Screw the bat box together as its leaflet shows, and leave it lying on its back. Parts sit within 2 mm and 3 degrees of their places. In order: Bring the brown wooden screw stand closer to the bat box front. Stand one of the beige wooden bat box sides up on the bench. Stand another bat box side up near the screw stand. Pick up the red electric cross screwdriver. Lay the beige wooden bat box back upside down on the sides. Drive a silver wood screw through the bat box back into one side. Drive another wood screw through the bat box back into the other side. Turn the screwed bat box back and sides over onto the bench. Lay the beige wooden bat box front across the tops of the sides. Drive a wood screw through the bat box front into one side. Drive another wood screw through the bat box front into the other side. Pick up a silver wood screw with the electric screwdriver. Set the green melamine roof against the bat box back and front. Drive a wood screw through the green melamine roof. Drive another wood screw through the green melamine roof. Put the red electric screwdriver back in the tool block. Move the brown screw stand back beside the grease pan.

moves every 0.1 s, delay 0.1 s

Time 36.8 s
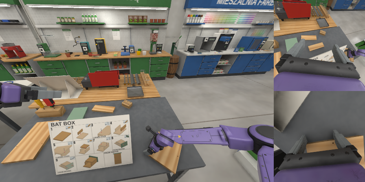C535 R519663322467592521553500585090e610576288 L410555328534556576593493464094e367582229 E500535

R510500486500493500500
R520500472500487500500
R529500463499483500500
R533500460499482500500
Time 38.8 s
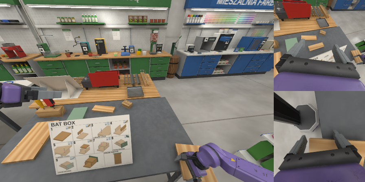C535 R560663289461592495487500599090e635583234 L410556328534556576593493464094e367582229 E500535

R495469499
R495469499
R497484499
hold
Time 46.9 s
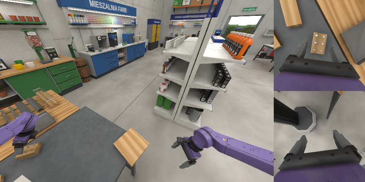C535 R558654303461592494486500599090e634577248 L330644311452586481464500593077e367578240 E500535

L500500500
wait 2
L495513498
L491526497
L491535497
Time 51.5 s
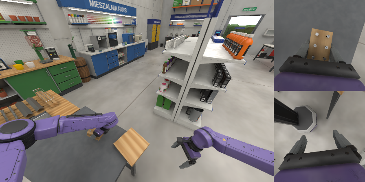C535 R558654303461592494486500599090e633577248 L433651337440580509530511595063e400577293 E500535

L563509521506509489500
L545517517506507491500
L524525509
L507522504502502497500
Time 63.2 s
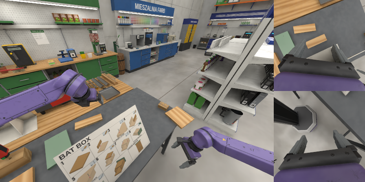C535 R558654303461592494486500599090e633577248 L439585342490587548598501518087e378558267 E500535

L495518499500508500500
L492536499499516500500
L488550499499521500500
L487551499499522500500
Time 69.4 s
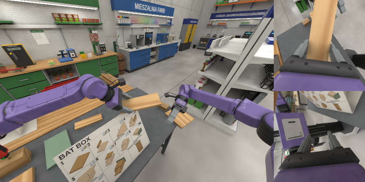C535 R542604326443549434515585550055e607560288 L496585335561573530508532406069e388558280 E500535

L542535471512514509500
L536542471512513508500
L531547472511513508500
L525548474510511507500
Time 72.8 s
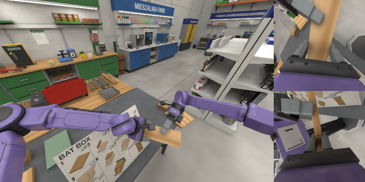C535 R533609313444555438533583544021e612558282 L516613318556576532477552418091e403558292 E500535

hold
hold
L493491496e491500495
L481474489e479495485
R508504506503501498500 L471464490499497499500
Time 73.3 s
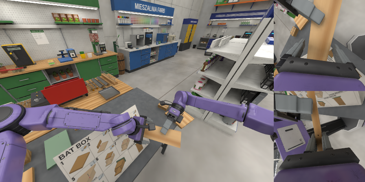C535 R533609313444555438533584544021e612558282 L515611318556576532477552418093e400558290 E500535

R523513517509502495500 L467466500497490499500
R535522528514504492500 L467475511494484498500
R540527534517504490500 L468479518493481497500
R535528534518504490500 L467480519492480497500
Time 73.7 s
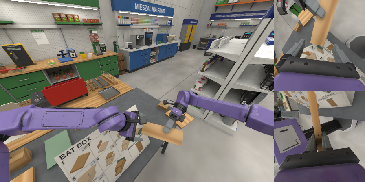C535 R541614320446565446539576552021e614558281 L504600318553576536489549413093e391556282 E500535

R528528533518504489500 L464480517492479497500
R520527530518505490500 L461480513493479497500
R513527528519505490500 L460482511493479497500
R507527526519505490500 L461484510493479497500
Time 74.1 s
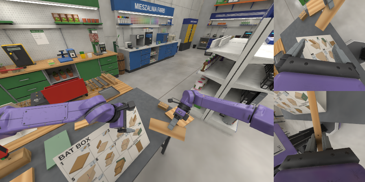C535 R550625331453581465551557564021e615558279 L490593324547578542514540410093e384555274 E500535

R501527524519505490500 L461486510493479497500
R494526522519506491500 L461488509493479497500
R487524518519506492500 L460490508493479497500
R479523513520506492500 L460493507493478497500
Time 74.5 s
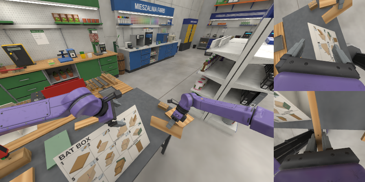C535 R550634340462592488561535571021e615559280 L476588327539580546538531413093e378556266 E500535

R473521508520506493500 L460495507494478497500
R465520503520506494500 L461497506494479497500
R459517497519506494500 L462500506494479497500
R460521493516505496500 L462503506494479497500
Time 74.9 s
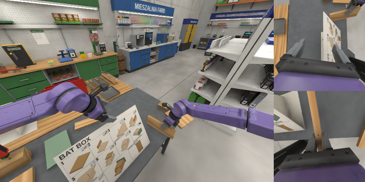C535 R541642343470595513568512572021e611557283 L462587329530582549561523424093e374559260 E500535

R470528492511503498500 L463507505493479497500
R483531494506502500500 L464510505493479497500
R493525497 L466513505493479497500
R499516498 L467515505494479497500
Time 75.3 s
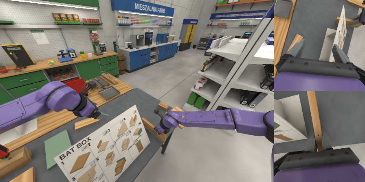C535 R532652341474593526571500570021e606557288 L449589331521585548580514441093e372562255 E500535

R500509499 L467518504494479497500
R500505499 L467521504494479497500
L468525504494478497500
R499502499500500499519 L470528505494479497500
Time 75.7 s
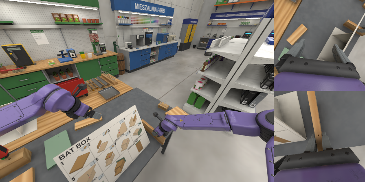C535 R531655341474593527572500570021e605558289 L437596333512588546593506463093e370566251 E500535

L472531506494479497500
L478526505495483497500
R500500500 L487516503
L495506500499496499500
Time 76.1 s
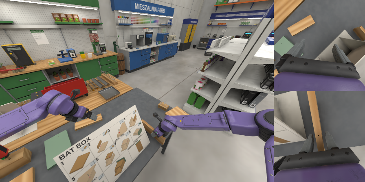C535 R531656340475593527572499570040e605558289 L427606334506591542599500486093e369568249 E500535

hold
hold
L501499500
hold
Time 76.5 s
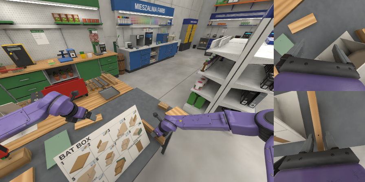C535 R531656341474593527572500570040e605558289 L427607334505591542599500488093e369569249 E500535

hold
R501486499
R501471499500500500510
R502460498
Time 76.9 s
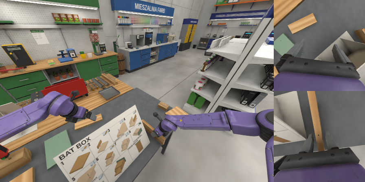C535 R531651340474593527572500570049e606556287 L427607334505591542599500488093e369569249 E500535

R501462498
R501474498
hold
hold
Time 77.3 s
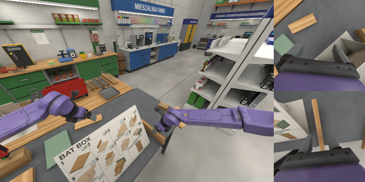C535 R532641340474593527572499570050e608552284 L427607334505591542599500488093e369569249 E500535

hold
R500500500
hold
hold
L488512508501507500500
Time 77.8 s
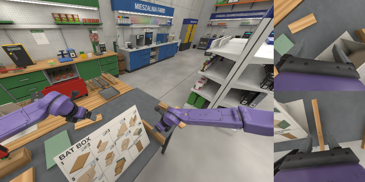C535 R532641340474593527572500570050e608552284 L427607334505591542599500488093e369569249 E500535

L477524516501515499500
L468534523502520499500
L466535523502522498493
L466535523503522499500
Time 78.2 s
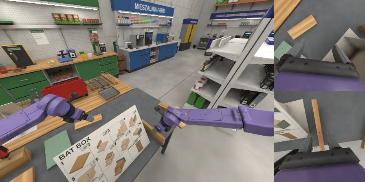C535 R532641340474593527572500570050e608552284 L418616341515590541595499468088e368573246 E500535

L467534523502522499500
L468534523503521499500
L468534522502521498500
L467534522503521498500
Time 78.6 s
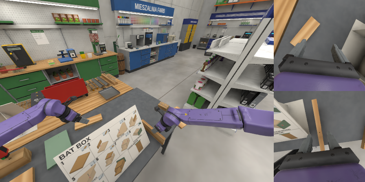C535 R531641340474593527572500570050e608552284 L406629349527589538583499444086e368574247 E500535

L466534522503521498500
L466534522503521499500e508505529
L467534522502521499500
L470532520502520499500
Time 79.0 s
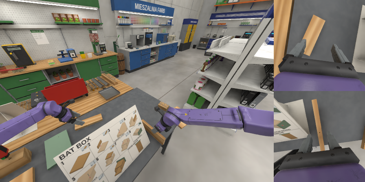C535 R532641340474593527572500570050e608552284 L394641356538587531565499424086e371575257 E500535

L473528519502518499500
L480520513502513499500
L488512508502508500500
L495505503
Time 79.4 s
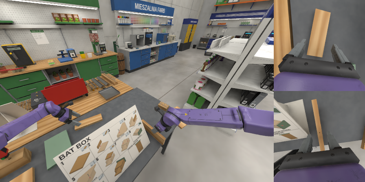C535 R532641340475593527572500570050e608552283 L386649361545586525550499413086e376578268 E500535

L498501501
L499500500
hold
hold
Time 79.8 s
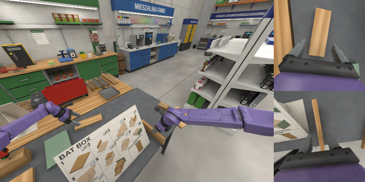C535 R532641340474593527572500570050e608552284 L385650362544586525549500413086e376578269 E500535

L503514502
L506528504
L507537504
L504534503
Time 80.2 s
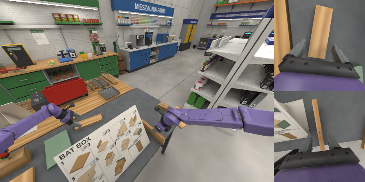C535 R532641340474593527572500570050e608552284 L387657363544586525549500413086e378581272 E500535

L501522501
L500511500500500500500
hold
hold
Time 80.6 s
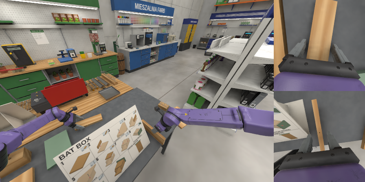C535 R532641340474593527572500570050e608552284 L387663363544586525549500413086e380584274 E500535

hold
L500499500500500500460
L500499500500500500460
L500499500500500500460
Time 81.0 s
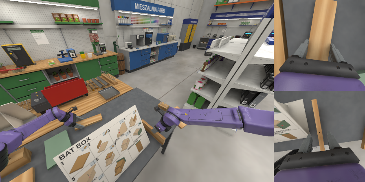C535 R532641340474593527572500570050e608552284 L387663363544586525549500413069e380584273 E500535

L500500500500500500490
L500500500500500500490
L500500499500500500490
hold
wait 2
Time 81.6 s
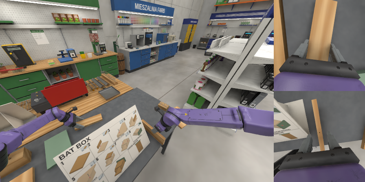C535 R532641340474593527572500570050e608552284 L387663363544586525549500413069e380584273 E500535

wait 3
R499485508498507504500 L502477500
R498470515497514507500 L505456500499500500500
R499461518496519509500 L514440499498499500500
R502464513496520509505 L525442495496498501500
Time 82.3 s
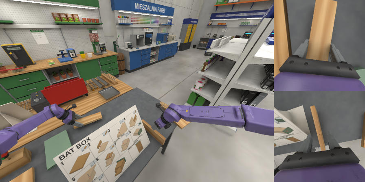C535 R531633344472592527580507559050e609551282 L389652363544586525550499413069e378579270 E500535

R505469509495520509500 L535446493494497501500
R507472506495520509500 L540449492494497501500
R509477501494520508500 L541450491493497501500
R511479497494520508500 L542450490493497502500
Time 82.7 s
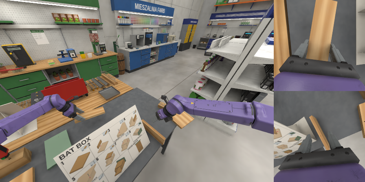C535 R533623346469591529591519537055e612550278 L401633361541589520553495415069e376571267 E500535

R512481491493520508500 L542450489493496502500
R513482487493519509500 L542450488493496501500
R512483482492519509500 L542450487492496501500
R511484478492518509500 L542451486492496501500
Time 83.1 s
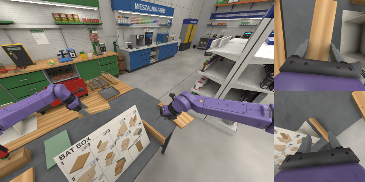C535 R537616343467590529594531512055e617550272 L416616357538591514558488419069e377564267 E500535

R508483474491519509500 L542451485492496501500
R506482471491518509500 L542452482492495501500
R503479467490518509500 L542453480491495501500
R499477464490517509500 L542454478491495501500
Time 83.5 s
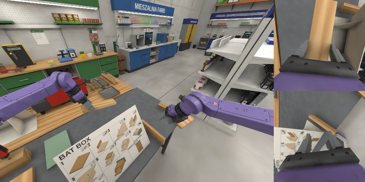C535 R540609333463589527590542486055e624552263 L431599351536593507563482424069e381556269 E500535

R494474463490516508500 L542455476491495500500
R491474464491514507500 L542456474491494500500
R491480472493510505500 L542459471490493500500
R494488482495506504500 L542461468489492500500
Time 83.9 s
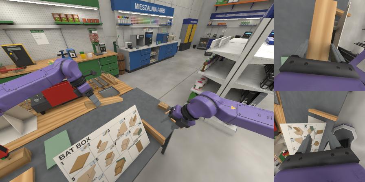C535 R538601320460588525581547466055e627554256 L446583342535594499568474432069e386548272 E500535

R497495492 L542465464488492499500
R499498497499501501500 L542469460488491498500
L541476455488489497500
L539484450488488496500
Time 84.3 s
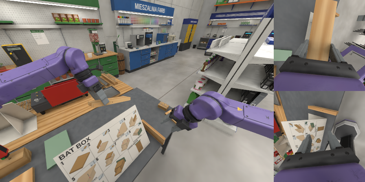C535 R537599318458588524580548463055e627554255 L461572329537592489575464445069e389543272 E500535

L537494447488487494500
L536504447488486492500
L535516449488484491500
L534525452489484490500
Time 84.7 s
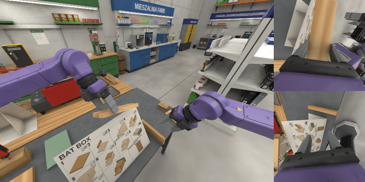C535 R537599318459588524580548463055e628554255 L475572310546587484580451465069e386545269 E500535

L534534458491483488500
L535539465494483487500
L538543475495483487500
L542544484497483486500
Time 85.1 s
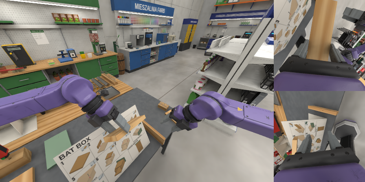C535 R537599318459588524580548463055e628554255 L488585297560579488577438486069e380552267 E500535

L546544494498483486500
L549541502499483486500e513509523
L552537509500483486500
L553532515501484486500
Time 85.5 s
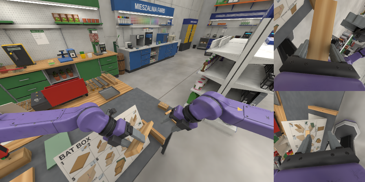C535 R537599318459588524580548463055e628554255 L505600297573568500568427503069e384555274 E500535

L551526518502486488500
L546520519502489490500
L534513515501492493500
L521507509501495495500
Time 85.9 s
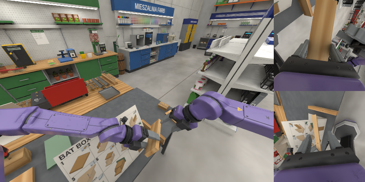C535 R537599318459588524580548463055e627554255 L522609303580559512558419511069e399548285 E500535

L509502505
L502500502501499498500
hold
hold
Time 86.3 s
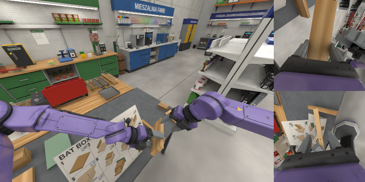C535 R537599318459588524580548463055e628554255 L524609304581556515555417512069e401550287 E500535

hold
R496510503
R490519506499500501500
R486527507
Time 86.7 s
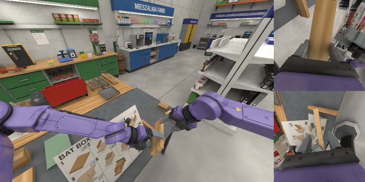C535 R536602319458588524579548463055e626554257 L524609305581556515555417512069e400550288 E500535

R486527508
R487526507
R489523506
R493516504
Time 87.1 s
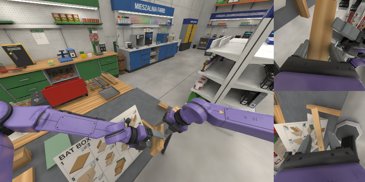C535 R531612322458588523579548462055e624552263 L524609304581556515555417512069e401550287 E500535

hold
hold
hold
R500500499500500500460
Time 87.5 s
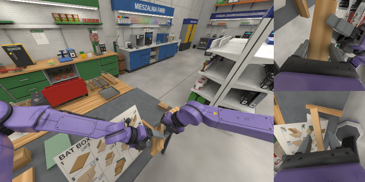C535 R530614322458588523579548462055e623552264 L524609304581556514555417512069e401550287 E500535

R500500499500500500460
R499500500500500500460
R499500500500500500478
hold
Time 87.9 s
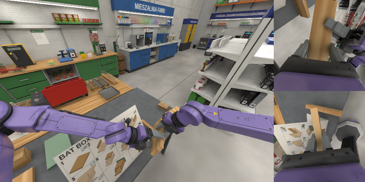C535 R530614322458588523579548462021e623552264 L524610304581556515555417512069e401550287 E500535

hold
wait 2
L500500500500500500525
hold
L500500500
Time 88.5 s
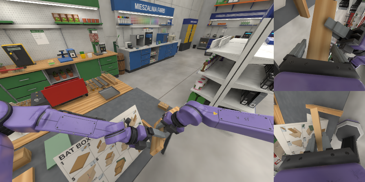C535 R530614322458588523579548462021e623552265 L524609304581556514555417512094e401550287 E500535

hold
L490493498
L473482496
R500502509501497499500 L461471497501502502500
R500508524503491496500 L460467500501506506500
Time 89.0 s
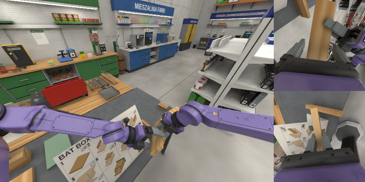C535 R530614322458588523579548462021e622552265 L518606304581557515555418512094e393547280 E500535

R501514540505486494500 L462467503501510510500
R505519551506482493500 L459469508501512513500
R511522556507481492500 L454470512502513515500
R516523555508480492500 L448472513503512517500
